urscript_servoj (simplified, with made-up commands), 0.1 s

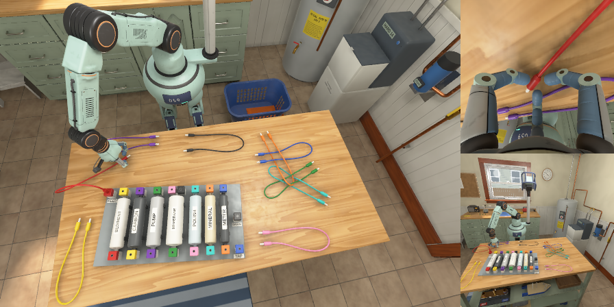R joints 36 44 97 10 42 106, 396 -279 9, -7 13 -99, -87 -50 0, 26, tips 0 -21 133, 18 11 133, -18 11 133. Torso joints 304. Base. Camera 894 81 937, -42 13 -90, 20 98 4
servoj([0.6242, 0.7640, 1.6990, 0.1763, 0.7417, 1.8522])
rq_move(208)
set_thumb([0.000, -0.021, 0.133])
set_index([0.018, 0.011, 0.133])
set_middle([-0.018, 0.011, 0.133])
set_torso([0.304])
set_base([0.000, 0.000, 0.0000])

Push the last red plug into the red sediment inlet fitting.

servoj([0.6237, 0.7742, 1.6973, 0.1780, 0.7330, 1.8498])
rq_move(207)
set_thumb([0.000, -0.022, 0.133])
set_middle([-0.018, 0.010, 0.133])
